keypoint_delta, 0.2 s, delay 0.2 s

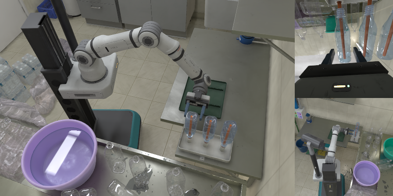R 140 954 647, -33 1 -94, 94 0 -33, 61. Camera 1892, -6 78 63, 100 8 0

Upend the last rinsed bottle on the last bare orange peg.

R519447555500499501499499500
